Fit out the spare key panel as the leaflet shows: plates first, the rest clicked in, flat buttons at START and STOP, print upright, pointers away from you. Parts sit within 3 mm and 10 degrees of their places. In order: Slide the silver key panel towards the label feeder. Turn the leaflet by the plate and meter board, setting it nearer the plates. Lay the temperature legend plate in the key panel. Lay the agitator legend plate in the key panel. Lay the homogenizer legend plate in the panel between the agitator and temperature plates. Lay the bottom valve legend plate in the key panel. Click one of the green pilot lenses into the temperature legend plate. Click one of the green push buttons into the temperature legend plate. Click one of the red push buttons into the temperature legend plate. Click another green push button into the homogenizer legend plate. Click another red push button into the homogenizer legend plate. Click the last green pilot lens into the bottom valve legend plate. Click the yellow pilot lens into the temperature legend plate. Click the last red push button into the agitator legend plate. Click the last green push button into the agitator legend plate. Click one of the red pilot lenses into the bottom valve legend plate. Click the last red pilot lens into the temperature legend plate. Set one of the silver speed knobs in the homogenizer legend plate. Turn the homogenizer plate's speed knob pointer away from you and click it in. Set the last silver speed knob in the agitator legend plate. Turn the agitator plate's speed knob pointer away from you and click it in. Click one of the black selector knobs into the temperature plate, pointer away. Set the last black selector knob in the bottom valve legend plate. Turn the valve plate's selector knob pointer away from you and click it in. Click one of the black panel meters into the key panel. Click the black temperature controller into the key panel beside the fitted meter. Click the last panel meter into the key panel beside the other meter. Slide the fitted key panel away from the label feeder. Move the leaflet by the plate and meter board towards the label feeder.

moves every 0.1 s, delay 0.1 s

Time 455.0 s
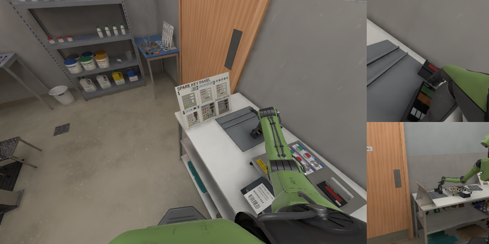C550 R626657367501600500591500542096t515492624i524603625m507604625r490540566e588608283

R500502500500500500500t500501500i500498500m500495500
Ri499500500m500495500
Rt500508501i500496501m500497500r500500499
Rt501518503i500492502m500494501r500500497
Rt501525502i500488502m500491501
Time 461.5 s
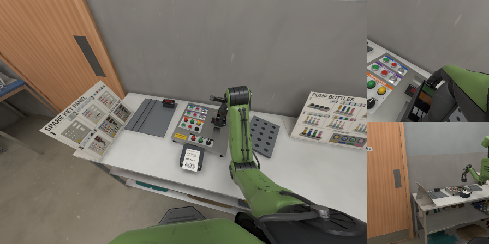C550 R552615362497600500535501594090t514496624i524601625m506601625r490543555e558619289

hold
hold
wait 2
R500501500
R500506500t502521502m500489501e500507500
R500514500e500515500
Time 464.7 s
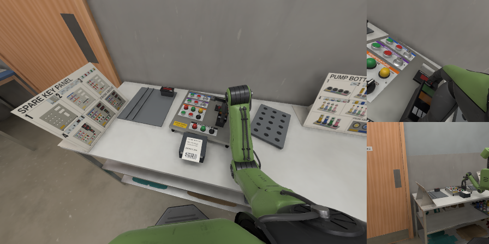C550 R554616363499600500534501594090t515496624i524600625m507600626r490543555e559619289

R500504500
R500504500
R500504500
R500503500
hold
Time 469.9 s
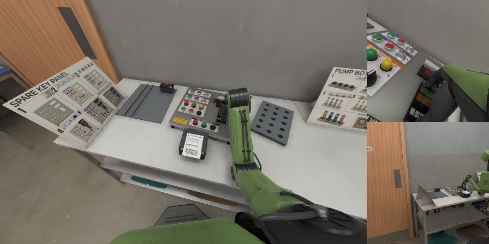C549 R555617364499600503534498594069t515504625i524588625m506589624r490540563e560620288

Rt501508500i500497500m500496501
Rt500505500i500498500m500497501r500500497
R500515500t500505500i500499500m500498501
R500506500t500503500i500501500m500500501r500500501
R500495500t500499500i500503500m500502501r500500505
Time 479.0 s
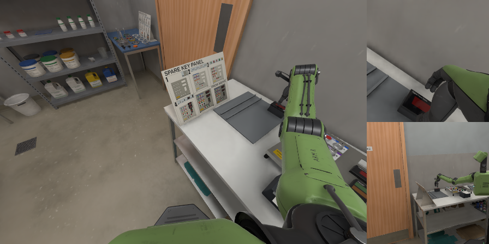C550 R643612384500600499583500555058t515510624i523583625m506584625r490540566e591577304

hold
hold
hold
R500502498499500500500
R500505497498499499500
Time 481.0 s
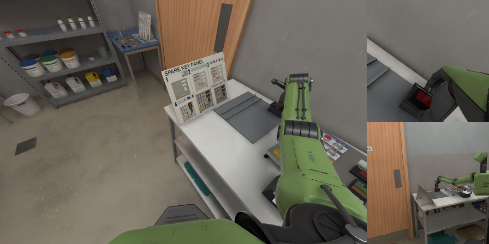C550 R643620383501600497583500556043t515518624i524576625m507576625r490540563e591580303

R500488500t502520496
R498483501i499489498r500500497
R488479504500498500500
R477478509499495500500
R464480513499492501500r500501498
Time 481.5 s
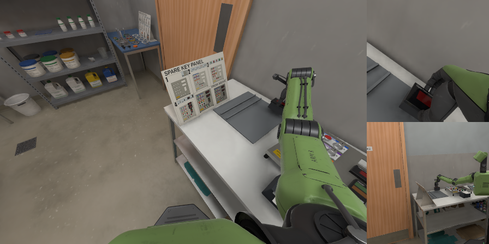C550 R640613384501600497582501557043t515518624i523575625m506576625r490540559e591579304

R455483514499490501500
R452483513499490500500
R452481511499489500500r500501499
R453479510500489501500
R453479509500490501500
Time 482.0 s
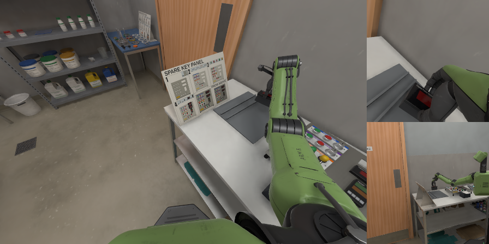C550 R617604390501600496570502571043t515518624i523575625m506575625r490542557e583582308

R453480508501490501500r500501499
R453481508501489501500
R455483507502490501500
R459485506502491501500
R466488504501492501500
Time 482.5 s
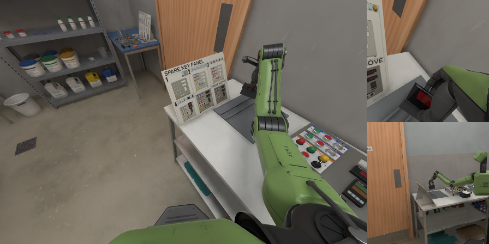C550 R591593395500600499554501584043t515518624i523575625m506575625r490543556e572584312

R473489503501494501500
R484493501
R494497501500499500500
hold
R500499500500500500500
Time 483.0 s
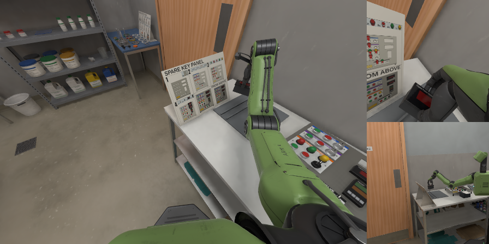C550 R584591396500600500549500587043t515518624i523575625m506575625r490543556e568584314

Rt500521495
B500500499
B500500495
B500500486
B500500474
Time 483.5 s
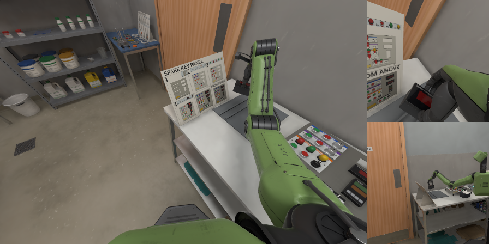C550 R584591395500600500549500587043t514518624i523575625m506576625r490543556e568584314

R502499499 B500500463
B500500454
B500500446
R500499500 B500500438
B500500431
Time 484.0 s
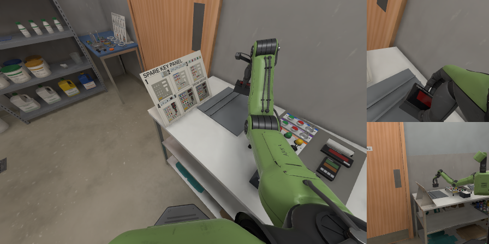C550 R584591395500600500549500587043t514518624i523575625m506576625r490543556e568584313

R501499499t502520496 B500500426
B500500422
B500500419
R500499499 B500500417
B500500417
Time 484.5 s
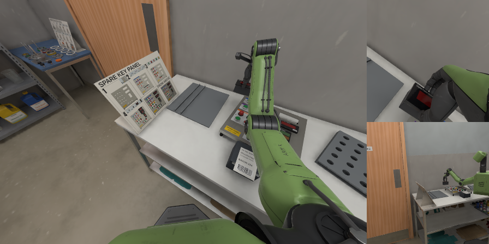C550 R584591395500600500549500587043t514518624i523575625m506576625r490543556e565584315

B500500419
B500500422
B500500427
B500500432
B500500439
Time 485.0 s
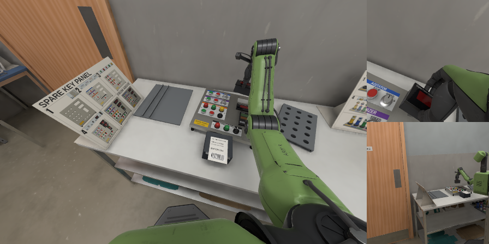C550 R584591395500600500549500587043t514518624i523575625m506576625r490543556e566584315

B500500447
R499500500 B500500456
B500500466
R498499500 B500500476
B500500487
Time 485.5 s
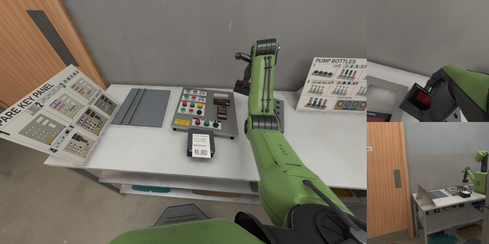C550 R584591396500600500549500587043t514518624i523575625m506576625r490543556e568584314

R498499500
hold
hold
hold
hold
R491497505500497500500
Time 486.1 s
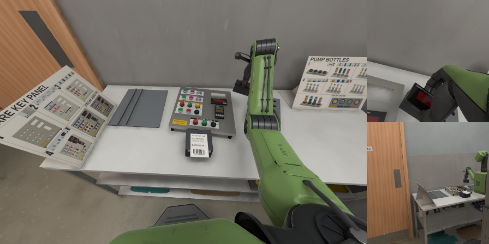C550 R583591396500600500549500587043t514518624i523575625m506576625r490543556e568584314

R481495512500493500500
R469495520501489500500
R461499524501486499500
R458511523500485498500
R460523520499485498500
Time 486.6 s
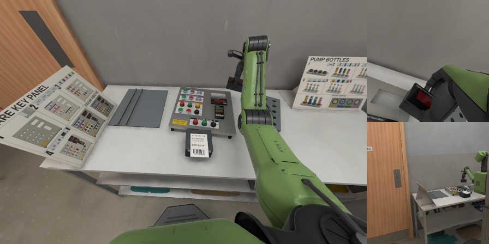C550 R572589403500600501536500593043t514518624i523575625m506576625r490543556e561580317

R466531514499488498500
R473530510500491498500
R482528505500494499500
R489521503
R495512501500499500500
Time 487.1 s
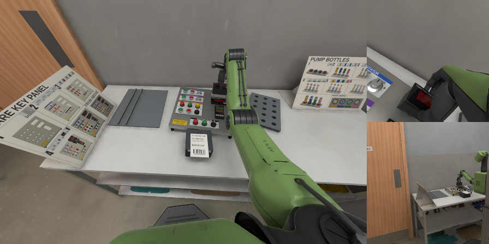C550 R556604410503600499516500599043t515518624i523575625m506576625r490543556e552582318

hold
hold
R500499499
hold
R502499501
R505499502
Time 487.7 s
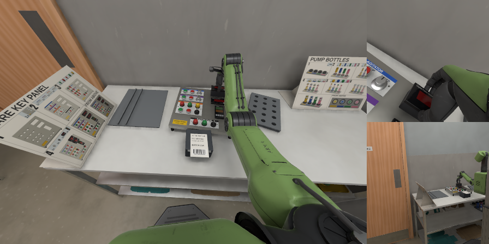C550 R555607410503600499515500599043t514518624i523575625m506576625r490543556e551583318

R506499503501501500500
R504500502
R502501501
R501503500
R500504499
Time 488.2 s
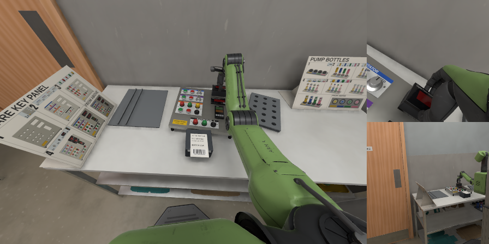C550 R557608412503600500516499599043t514518624i523575625m506576625r490543556e552583318

R500504499
R500504500
R500503500
hold
hold
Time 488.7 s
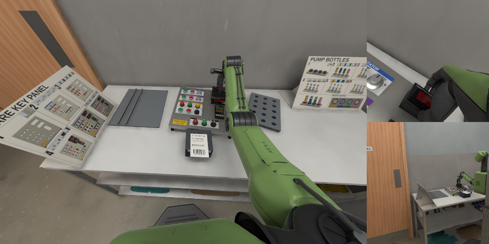C550 R557610411503600500516499599043t514518624i523575625m506576625r490543556e552583317

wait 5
R500501499
R500508499e500509500
R501516500500500500500e500517500
R501520500e500521501
R500516500e500517501
